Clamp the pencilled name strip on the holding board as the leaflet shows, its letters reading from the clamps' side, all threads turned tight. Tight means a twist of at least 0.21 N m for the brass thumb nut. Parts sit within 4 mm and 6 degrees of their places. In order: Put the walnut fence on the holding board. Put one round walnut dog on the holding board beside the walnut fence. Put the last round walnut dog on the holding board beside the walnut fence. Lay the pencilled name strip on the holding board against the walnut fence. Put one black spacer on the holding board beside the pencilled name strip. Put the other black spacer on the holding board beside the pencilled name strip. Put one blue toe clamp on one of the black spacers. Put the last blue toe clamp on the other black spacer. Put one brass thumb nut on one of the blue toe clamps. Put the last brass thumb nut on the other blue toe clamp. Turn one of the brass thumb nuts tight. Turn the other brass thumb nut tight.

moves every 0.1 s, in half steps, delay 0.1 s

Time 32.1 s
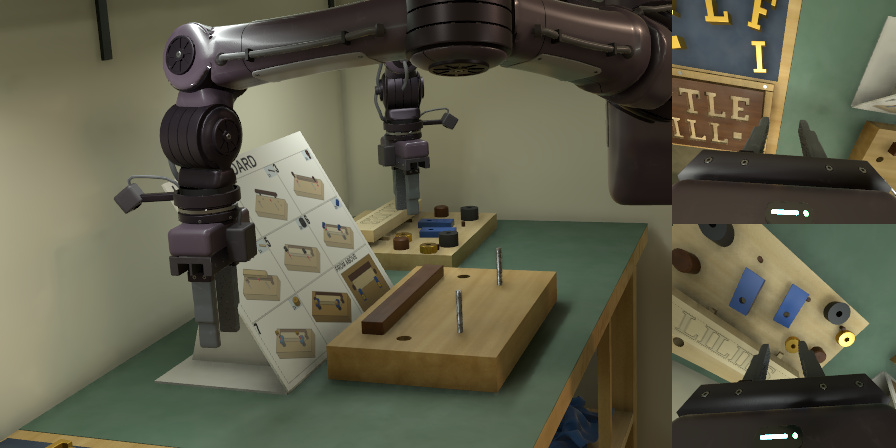C513 R523611737500600500535500406041e593518723 L461597534500600500530500595042e526515500

hold
R511500515
R518498533
R528498554
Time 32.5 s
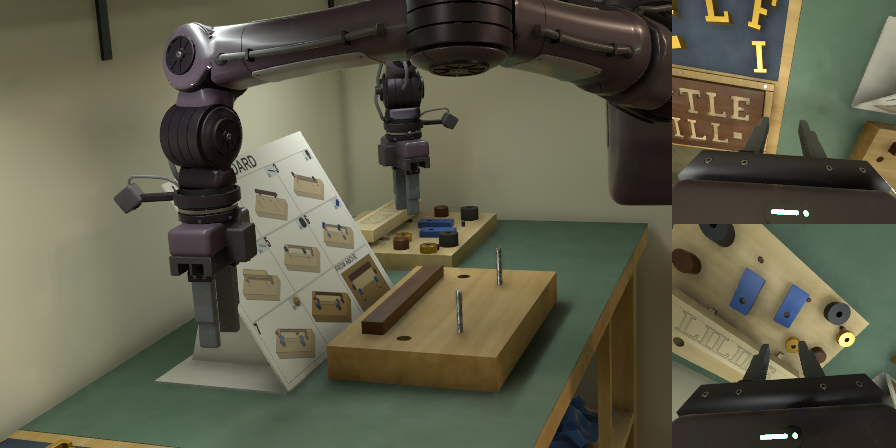C513 R524611739500600500535500406041e594518723 L461597534500600500530500595042e526515500

R537500574
R544500585
R546500589
R546498587
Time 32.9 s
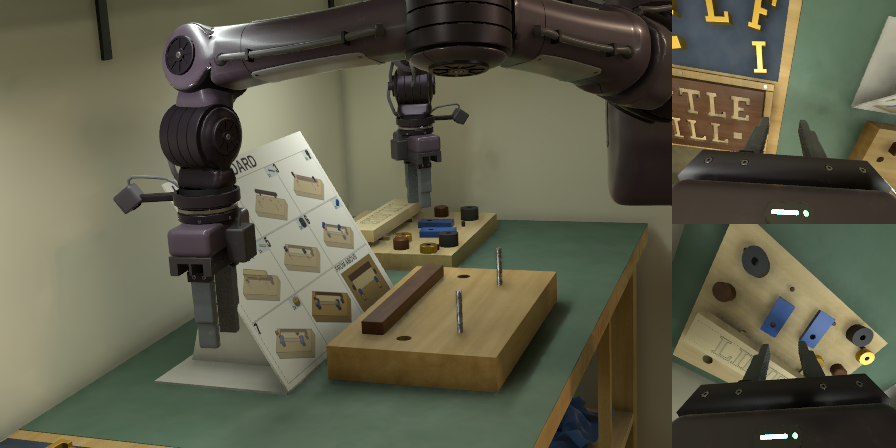C513 R531611754500600500535500406041e597520725 L461597534500600500530500595042e526515500

R542498579
R535498566 L502500498
R528498552
R521498537
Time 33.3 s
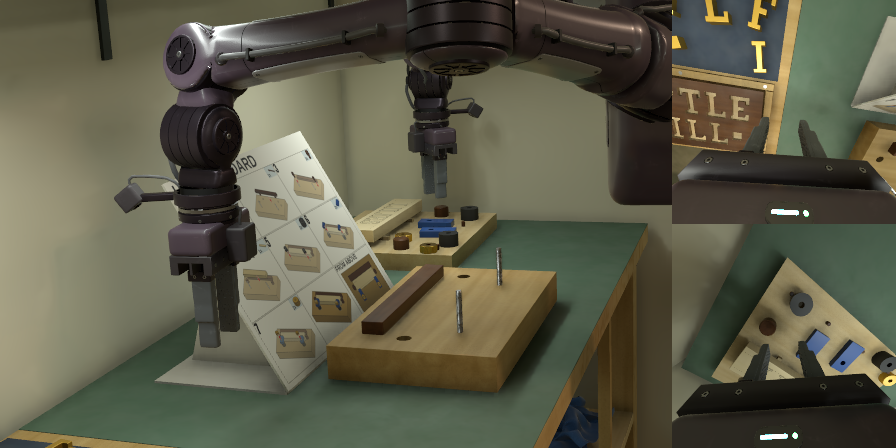C513 R540611772500600499535500406041e595522724 L461597534500600500530500595042e526515500

R514496523
hold
R504498500
hold
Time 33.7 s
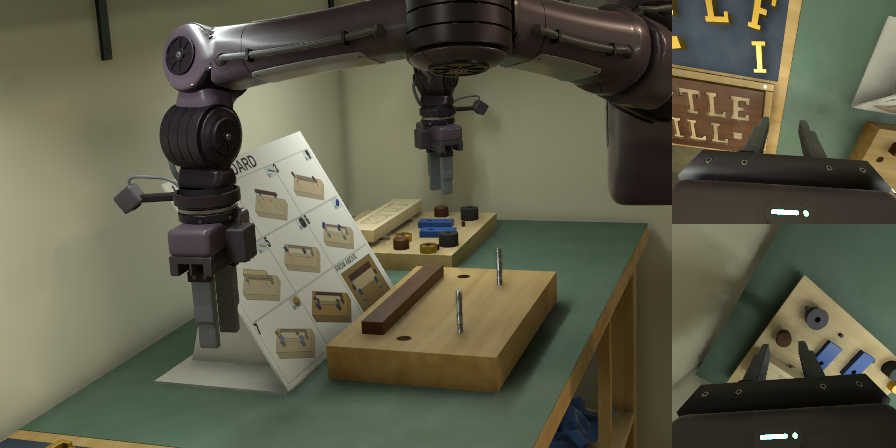C513 R543611778500600500535500406041e592523724 L461597534500600500530500595042e526515500

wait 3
R502498496
hold
R502498496
hold
hold
R504512498
R504526498
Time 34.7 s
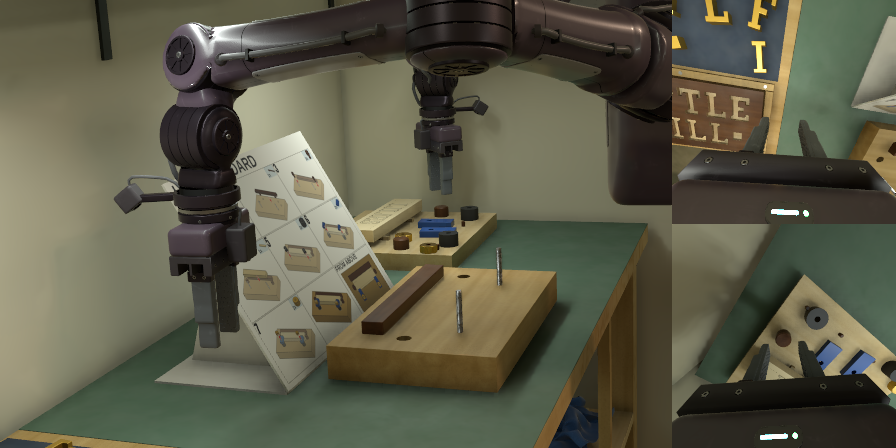C513 R542611778500600500535500406041e592523724 L461597534500600500530500595042e526515500

R504536498e484530495
R502536498e484534495
R502530498e486526497
R502520498502500500460
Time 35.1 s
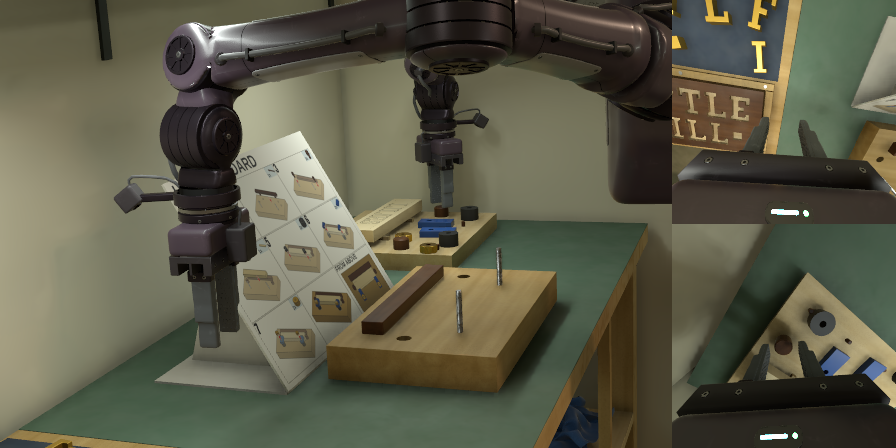C513 R543619778500600500535500406041e591528724 L461597534500600500530500595042e525514500

hold
R504498496500500500500
R504498496
hold
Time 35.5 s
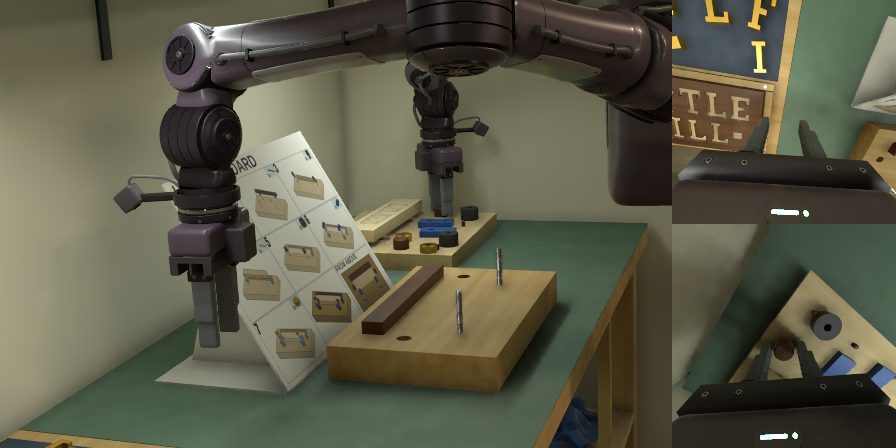C513 R542621778500600500535500406030e591530724 L461597534500600500530500595042e526515500

hold
R502498498
R502492498
R502484498
R504476498
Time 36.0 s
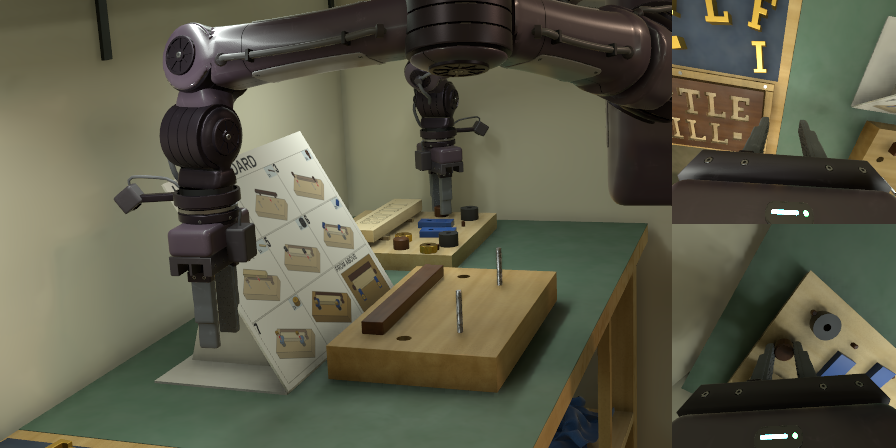C513 R542621778500600500535500406027e591530724 L461597534500600500530500595042e526515500

R504470496
R504464496
R501460492
R502460468
